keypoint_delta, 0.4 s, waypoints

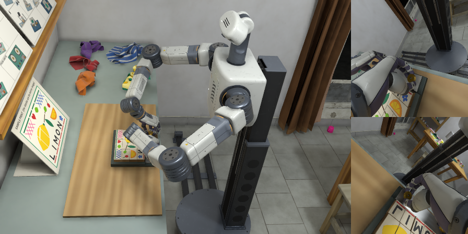R -41 1176 1403, 0 100 1, 97 -1 26, 17, tips 14 31 124, 24 63 125, 5 63 124, -10 40 59, -21 40 54. L -27 1177 1234, 0 100 0, -61 0 -79, 17, tips 16 -31 124, 25 -63 125, 6 -62 125, -10 -40 59, -22 -40 53. Base. Camera 2029, 4 61 79, 100 -7 0

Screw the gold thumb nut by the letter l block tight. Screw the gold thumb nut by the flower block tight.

R501500501518500518485500478t504520493i498489497m500491497r500502497l500501498 L500500500502500527502500474t499484495i497510497m500507497r500498497l500499498 B500500500
